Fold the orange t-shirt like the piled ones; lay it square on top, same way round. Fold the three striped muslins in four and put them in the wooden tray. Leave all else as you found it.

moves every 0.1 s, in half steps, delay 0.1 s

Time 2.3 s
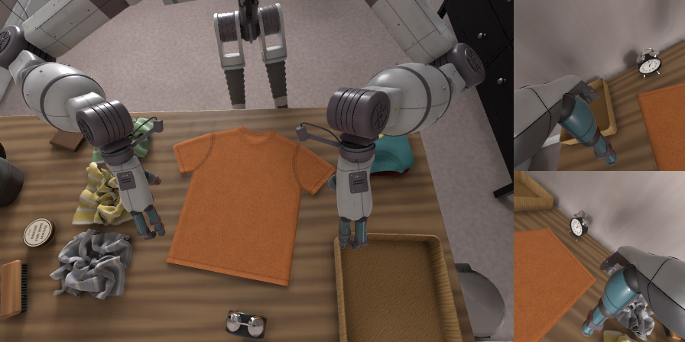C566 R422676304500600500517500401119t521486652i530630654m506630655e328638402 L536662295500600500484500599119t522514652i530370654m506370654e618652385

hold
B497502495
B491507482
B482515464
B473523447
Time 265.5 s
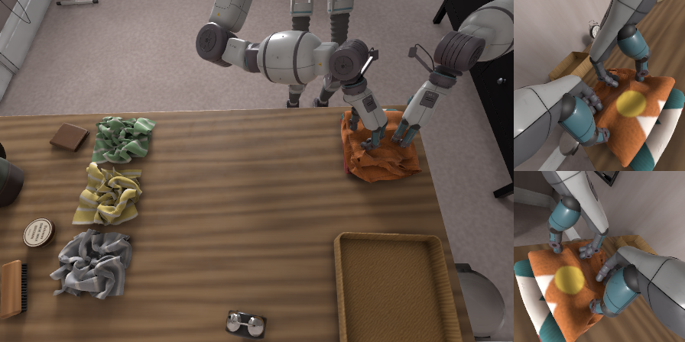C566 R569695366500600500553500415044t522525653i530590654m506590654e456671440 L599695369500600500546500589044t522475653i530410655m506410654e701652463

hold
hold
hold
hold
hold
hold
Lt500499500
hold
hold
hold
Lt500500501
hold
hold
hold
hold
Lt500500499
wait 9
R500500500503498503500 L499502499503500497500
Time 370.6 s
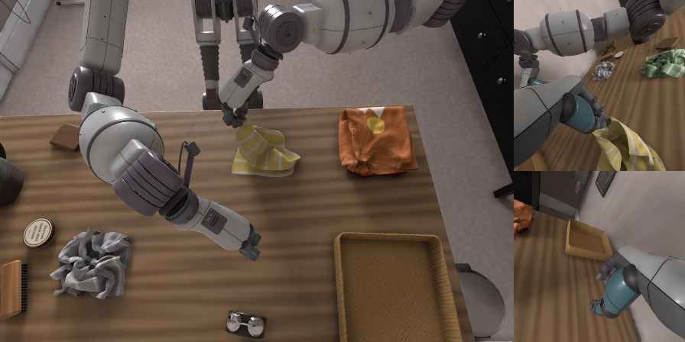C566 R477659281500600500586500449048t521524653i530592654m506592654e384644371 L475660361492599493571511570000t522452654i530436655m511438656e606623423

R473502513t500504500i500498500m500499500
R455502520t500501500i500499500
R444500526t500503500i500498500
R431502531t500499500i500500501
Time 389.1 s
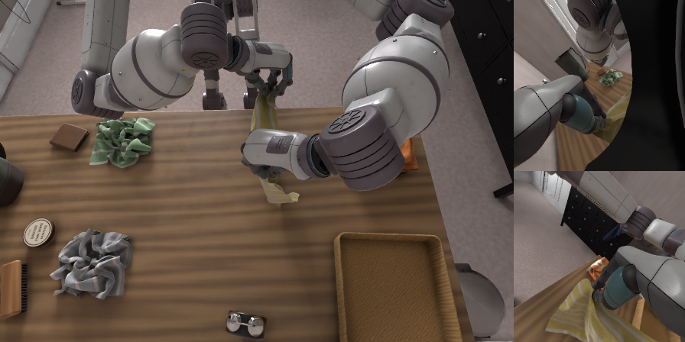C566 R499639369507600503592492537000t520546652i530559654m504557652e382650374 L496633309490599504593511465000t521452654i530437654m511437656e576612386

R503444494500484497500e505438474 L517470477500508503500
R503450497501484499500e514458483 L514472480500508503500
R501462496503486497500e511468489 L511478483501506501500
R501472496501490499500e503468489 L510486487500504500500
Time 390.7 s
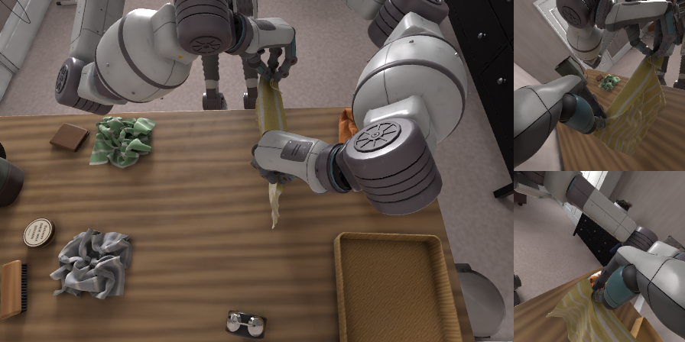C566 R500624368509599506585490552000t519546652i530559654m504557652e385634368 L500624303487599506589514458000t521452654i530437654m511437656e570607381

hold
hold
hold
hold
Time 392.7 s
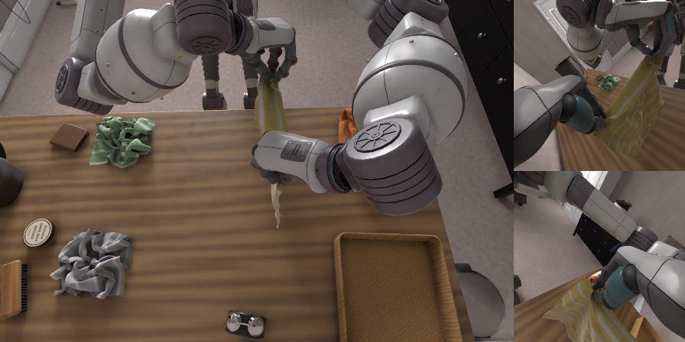C566 R500624368509599506585490552000t519546652i530559654m504557652e385634368 L500624303487599506589514458000t521452654i530437654m511437656e570607381

R486508500 L486510500500498500500
R477514500 L476516499
R469518500 L470518499500496500500
R465522502 L463522501
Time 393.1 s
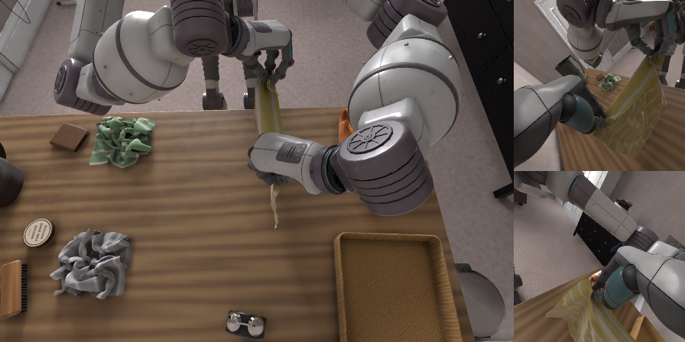C566 R498626368509599506585490552000t519546652i530559654m504557652e382636369 L498626303487599506590514459000t521452654i530437654m511437656e569608381

R460526501 L460524501500496500500
R460526501 L459526499
R459526502 L459526499500496500500e491508494
R460526501 L459526499
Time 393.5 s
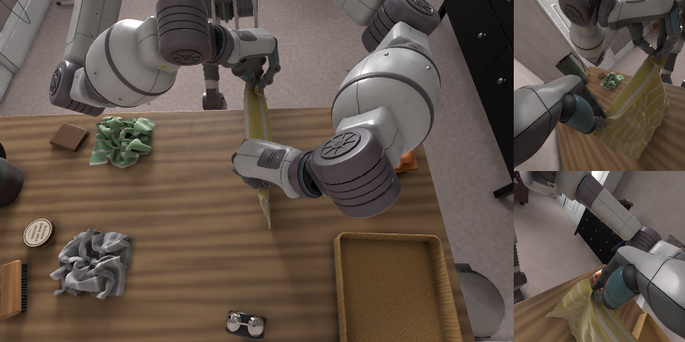C566 R491631368509599505585490552000t519546652i530559654m504557652e375640372 L490631303487599506591514461000t521452654i530437654m511437656e567612380

R460528501499498501500 L460526501499496499500
R460526501 L462528499
R462528502500498503500 L460528501
R462528502500498503500 L460528501500498500500
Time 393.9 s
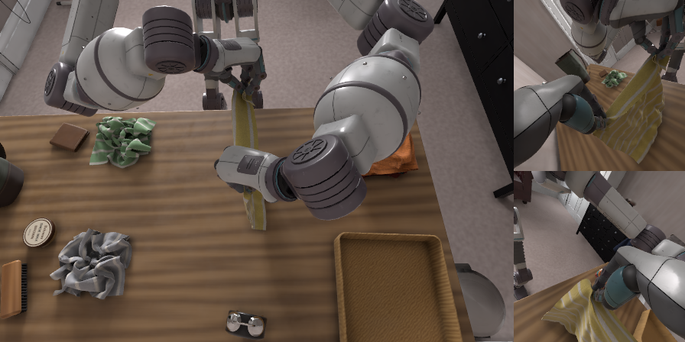C566 R483636368509600505584490553000t519546652i530559654m504557652e368644375 L482636303488599505592513463000t521452654i530437654m511437656e565613379

R462528499500498503500 L460528501499498499500
R460528501 L463530501499498499500
R462530502499498501500 L463530501499498499500
R463530501499496501500 L462530499499498499500e484506493
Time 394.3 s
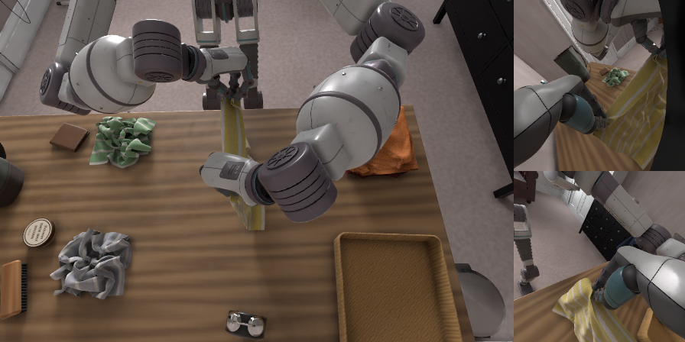C566 R475642368507600505584491554000t519546652i530559654m504557652e361647379 L475642303489599505592512464000t521452654i530437654m511437656e561617378

R463530501 L460530501
R463530501500498503500 L463530501499500499500
R463532501 L465534502
R465532499 L465530499499498499500
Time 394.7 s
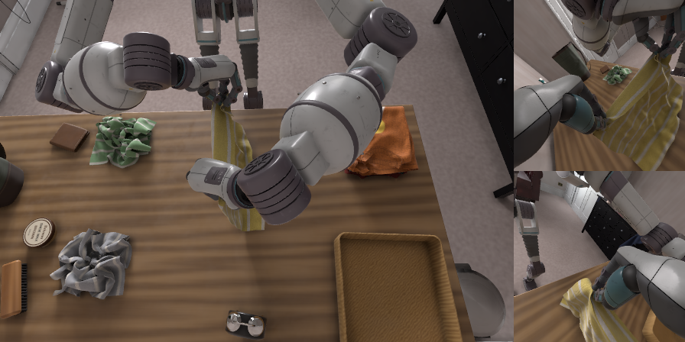C566 R467648368506600504583492555000t519546652i530559654m504557652e354650383 L467648303490599504593511465000t521452654i530437654m511437656e558619376

R466532500499498501500 L463532501499498499500
R466534500 L466534500497500497500
R467534502e465508522 L466536500
R466534500 L466534500500500497500
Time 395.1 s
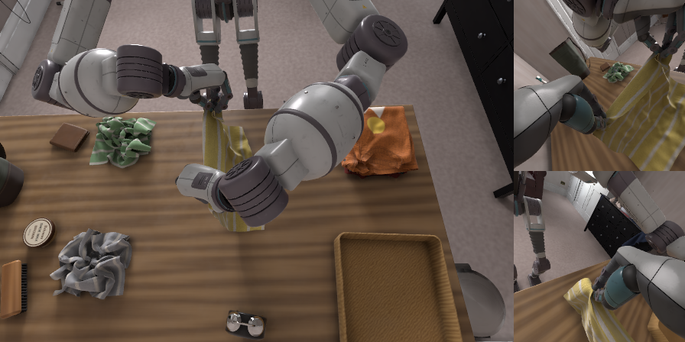C566 R461654368506600503583494556000t519546652i530559654m504557652e348653388 L461653303491600503593510465000t521452654i530437654m511437656e554622375

R466532500500498503500 L466534500500500497500e480508492
R466534500 L466532500e480506492
R466534500 L466532500499500499500
R466534500 L466534500499500499500
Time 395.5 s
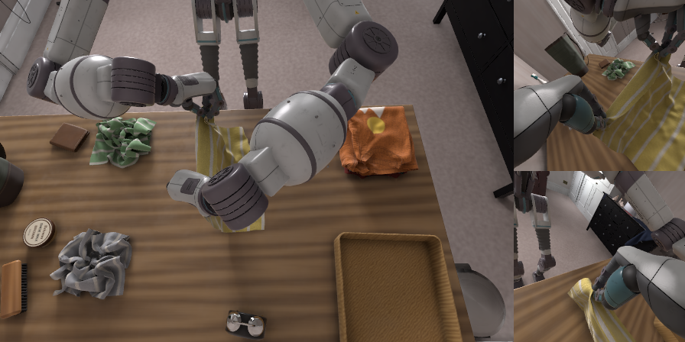C566 R454660368504600503582495557000t519546652i530559654m504557652e341655392 L454661303493600503593507465000t521452654i530437654m511437656e550624373

R466534500500498500500 L465534499
R466534500 L465534499499500499500
R466534500499498501500 L466534500
R466534500 L467534499497500497500
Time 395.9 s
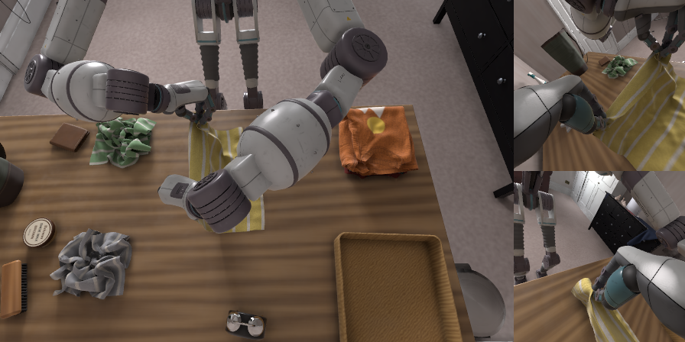C566 R447668368504600503582495557000t519546652i530559654m504557652e335657398 L446668303494600502593506465000t521452654i530437654m511437656e545627372

R467532502 L466534500
R469530500 L467530502499500499500
R472528500 L473528502500500497500e479504493
R477522500499498501500 L477522500e483500495
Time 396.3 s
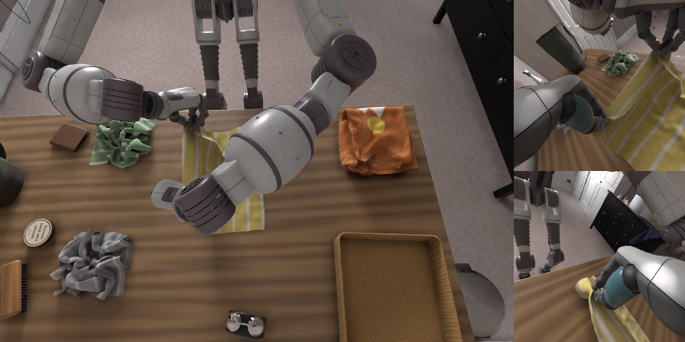C566 R440675368504600502582495558000t519546652i530559654m504557652e330659403 L440675303496600501594505465000t521452654i530437654m511437656e540630371

R484516502 L484516499
L493508499
hold
R500500500
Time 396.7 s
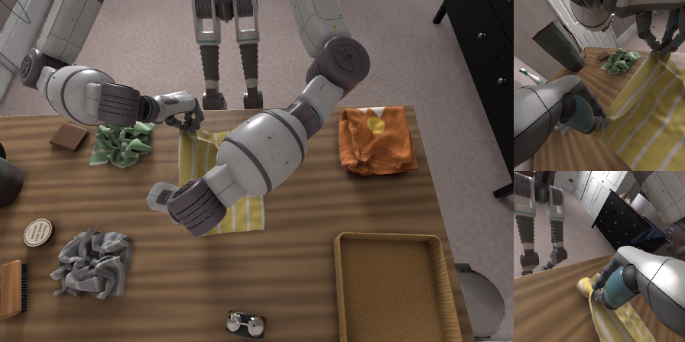C566 R437678369503600502581496558000t519546652i530559654m504557652e328660406 L436678303497600502594504465000t521452654i530437654m511437656e537630370

hold
hold
hold
R494498500 L494500500
R489496500500498500500 L487500502
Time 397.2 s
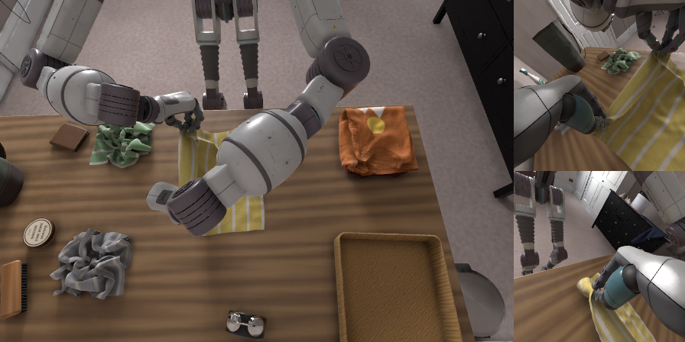C566 R437678369503600502581496558000t519546652i530559654m504557652e328659406 L436678303497600501594504465000t521452654i530437654m511437656e537630370

R480494500500496500500 L477498500
R473494502500494500500 L472498500
R466494500501494501500 L467496499
R463494501501494501500 L465496499
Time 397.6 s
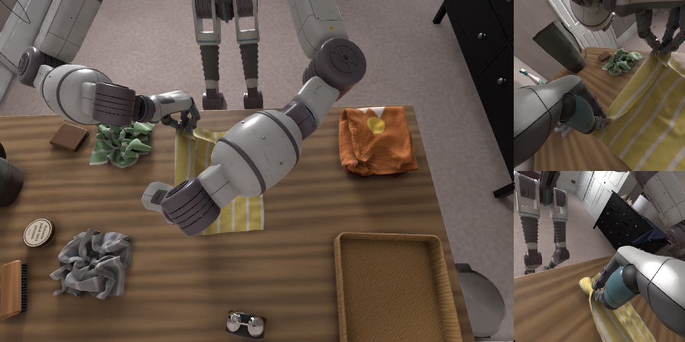C566 R433677369503600502580496560000t519546652i530559654m504557652e326658407 L432678304496600502594504465000t521452654i530437654m511437656e534630370

R463492501500494500500 L463496498
R463490501500494500500 L462496499
R463490501501492501500 L463496501e474490492
R463492501501492501500 L463494501
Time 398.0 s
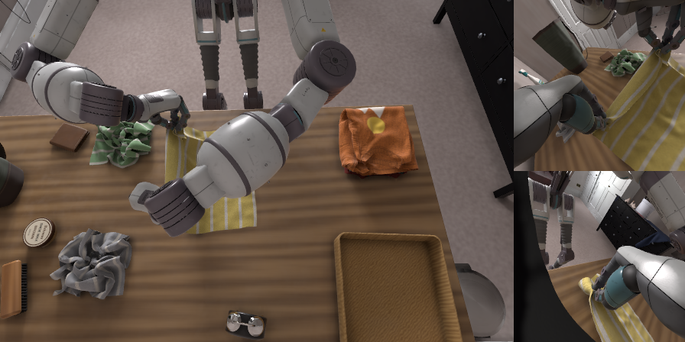C566 R426676369503600502577496563000t519546652i530559654m504557652e321656409 L425677303497600502594504465000t521452654i530437654m511437656e529630368

R463492501500492500500 L465496499
R463492501500494500500 L465498499
R466492500501494501500 L463496501
R469494500501494501500 L469496500
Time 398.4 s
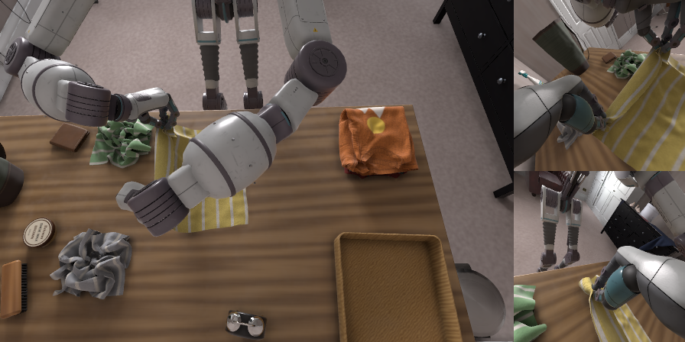C566 R418674369503600502574496567000t519546652i530559654m504557652e318654412 L418677304497600502594504465000t521452654i530437654m511437656e523629367

R476494499 L476498499
R483496500500496500500 L484498499
R492498500 L492498500
hold
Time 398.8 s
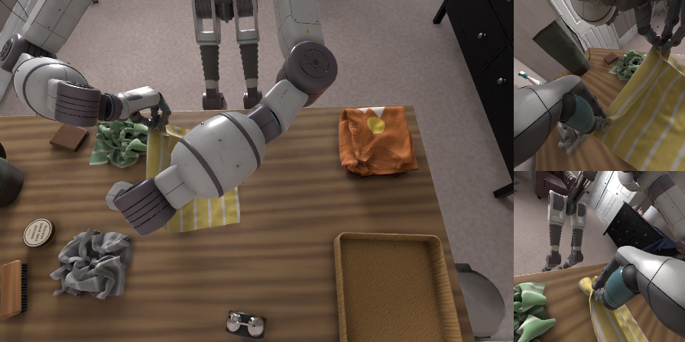C566 R413673369503600503572496570000t519546652i530559654m504557652e315653413 L413676304497600502594504465000t521452654i530437654m511437656e518629366

hold
hold
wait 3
R508496500 L507494498
R518490501500502500500 L516486498
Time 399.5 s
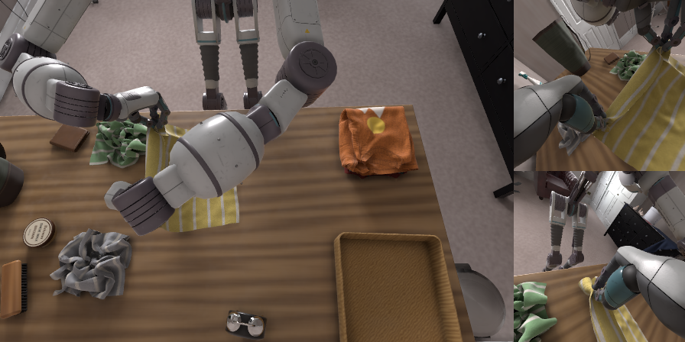C566 R413673369503600503571496570000t519546652i530559654m504557652e315652413 L412676304497600502594504465000t521452654i530437654m511437656e518629366

R533484501e514494480 L527476501499498501500
R541480501499504501500e519494474 L535470501500498503500
R548474499 L544464501
R552472501500504500500 L547460501503500503500
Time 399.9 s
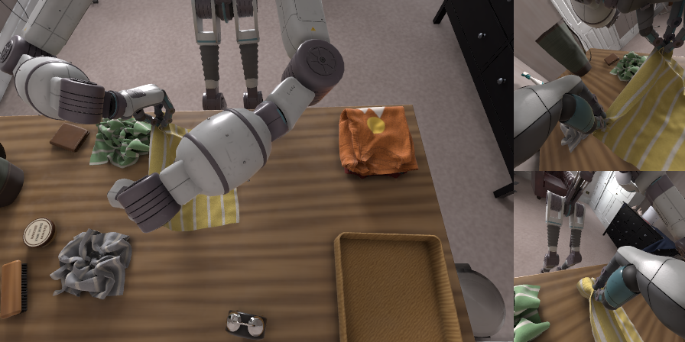C566 R418670369502600503572497569000t519546652i530559654m504557652e318652410 L417672304496600501594504466000t521452654i530437654m511437656e523627366

R554472499500504500500 L547458501500498503500e545482505
R554472499499506499500 L547458501501498504500e547480506
R555472501 L548458502
R557474502500504500500 L548460502503498503500
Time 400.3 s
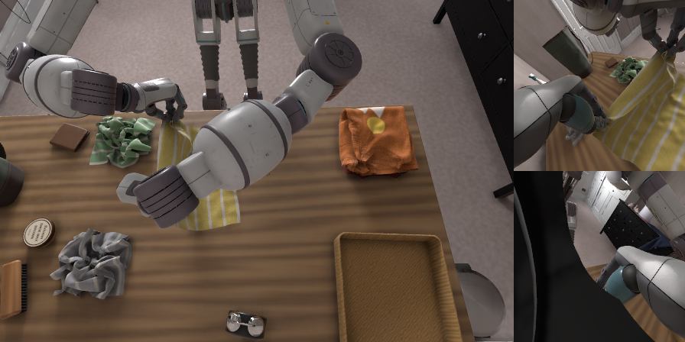C566 R429665369502600502574497567000t519546652i530559654m504557652e325652403 L426664304494600501594506467000t521452654i530437654m511437656e532624368

R559480499500504500500 L548460502
R561486498 L552464501501498501500
R561496501 L555470501500500503500
R559504499499502499500 L558478501
